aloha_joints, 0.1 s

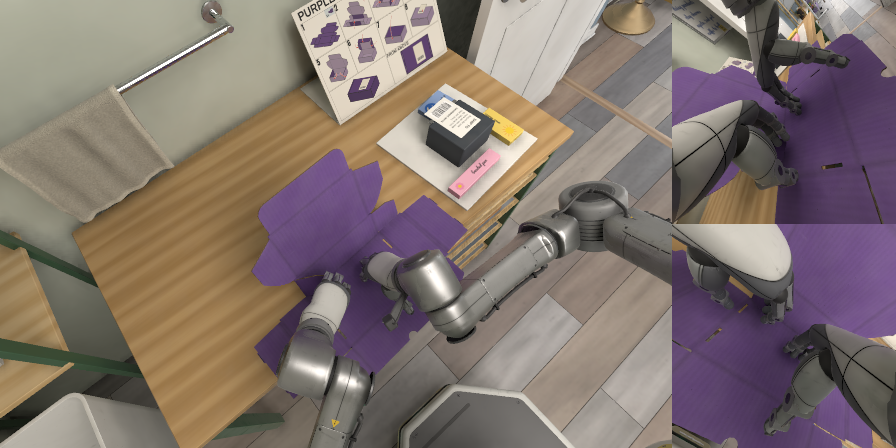R joints 44 29 -68 118 26 -96 81, 520 -25 829, -19 -2 -98, 98 5 -19, 104, tips 9 -10 133, 25 112 135, 7 111 135, -11 113 132. L joints 22 32 -41 120 30 -63 -7, 573 85 841, 31 1 -95, -44 89 -13, 45, tips 13 -20 135, 24 -81 135, 6 -81 135, -11 -81 131. Torso joints 734. Base. Camera 365 144 1627, 40 -21 -89, -62 -78 -9
[0.391, 0.567, -0.719, 2.096, 0.524, -1.106, -0.128, 0.44, 0.013, -0.020, 0.135, 0.024, -0.081, 0.135, 0.006, -0.081, 0.135, -0.011, -0.081, 0.131, 0.769, 0.513, -1.187, 2.063, 0.449, -1.673, 1.419, 1.00, 0.009, -0.010, 0.133, 0.025, 0.112, 0.135, 0.007, 0.111, 0.135, -0.011, 0.113, 0.132, 0.734, 0.000, 0.000, 0.000]

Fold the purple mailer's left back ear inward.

[0.435, 0.433, -0.743, 1.994, 0.340, -1.224, 0.022, 0.44, 0.014, -0.020, 0.135, 0.024, -0.082, 0.135, 0.006, -0.082, 0.135, -0.011, -0.082, 0.131, 0.766, 0.511, -1.175, 2.028, 0.505, -1.648, 1.395, 1.00, 0.009, -0.010, 0.133, 0.025, 0.112, 0.135, 0.009, 0.133, 0.131, -0.011, 0.113, 0.132, 0.733, 0.000, 0.000, 0.000]
